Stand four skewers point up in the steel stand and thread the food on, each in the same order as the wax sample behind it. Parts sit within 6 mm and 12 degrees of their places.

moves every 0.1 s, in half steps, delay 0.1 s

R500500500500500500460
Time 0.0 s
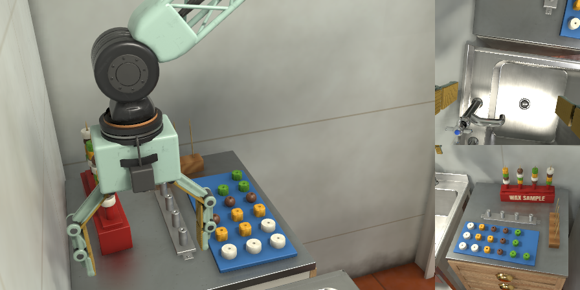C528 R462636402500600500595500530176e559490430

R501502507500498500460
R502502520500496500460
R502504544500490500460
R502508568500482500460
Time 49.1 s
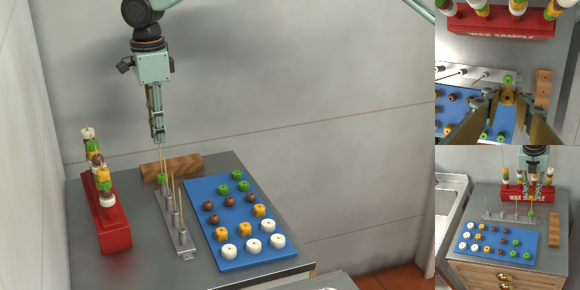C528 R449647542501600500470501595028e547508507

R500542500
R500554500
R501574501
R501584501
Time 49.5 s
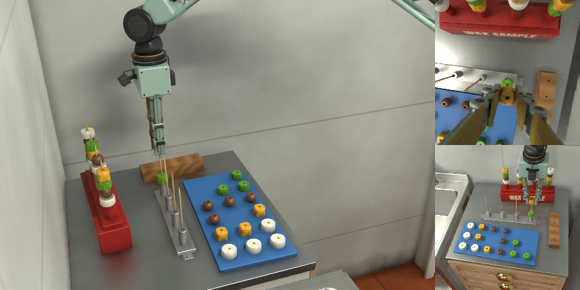C528 R449657542500600500470501595028e545511508

R501580501
R500566500
R500542500
R501524499501498501511
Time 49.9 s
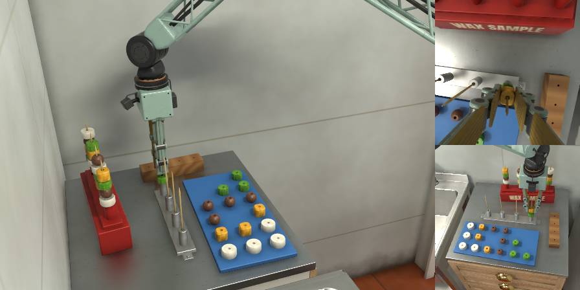C528 R449673542501600499470501595028e540520510

R501510499
hold
hold
hold
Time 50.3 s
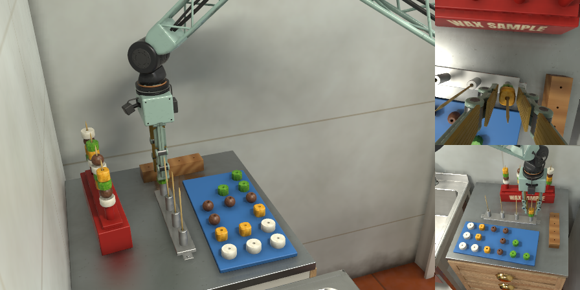C528 R449675542500600500469500595039e539521510

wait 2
R511498503
R528498507
R550498511
R569500508500502500513
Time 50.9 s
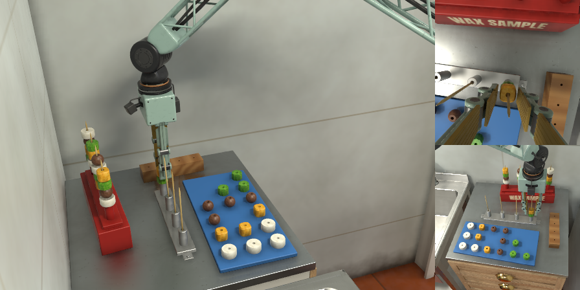C528 R452675543500600500469500595039e541519511

R575504481
R572510451
R566516430500502497500
R565518423
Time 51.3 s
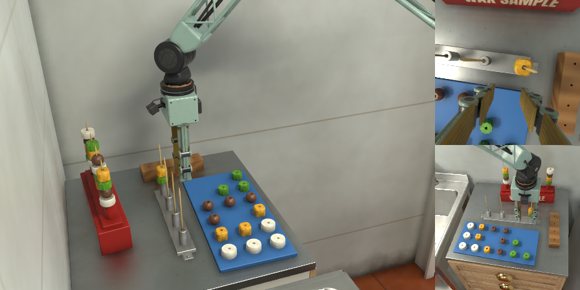C528 R467676540499600500470499595052e547509510

R561516424500502497500
R553514431497502497500
R540512448497502497500
R526508469
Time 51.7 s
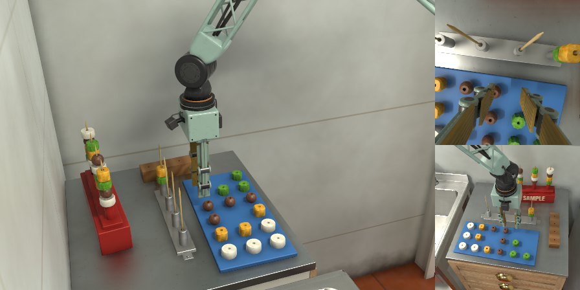C528 R479679524498600501472499596052e550502502

R511504485
hold
hold
hold
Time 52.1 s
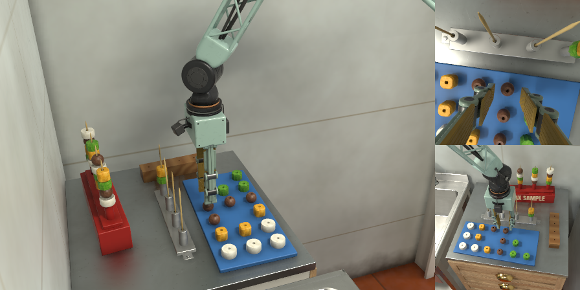C528 R483680520499600501472499596052e551501500

R500510500
R500522500
R500536500
R500542500
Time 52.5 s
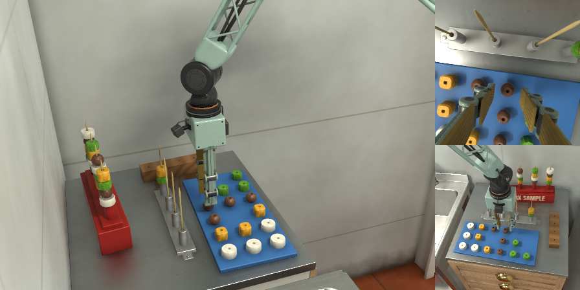C528 R483682520500600500472500596052e549502500

R500540500500502500500
R497528500
R500514500500500500500
hold
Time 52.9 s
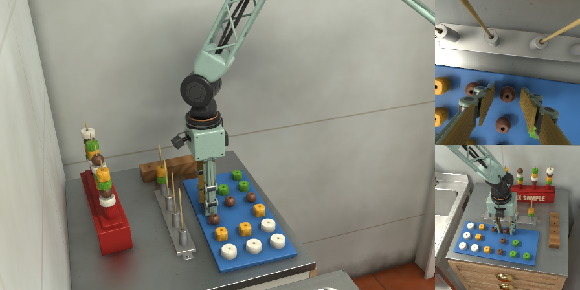C528 R483690520500600500473500596052e546508501

hold
R500498500500500500474
R500500500
hold
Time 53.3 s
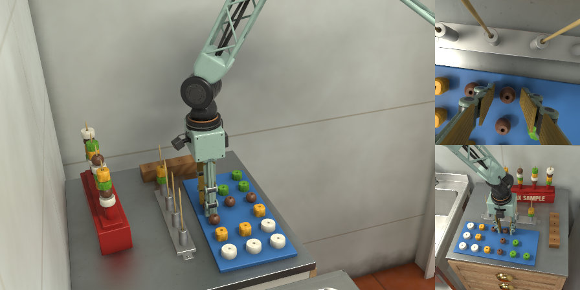C528 R483691520500600500473500596052e545508501

hold
hold
hold
hold
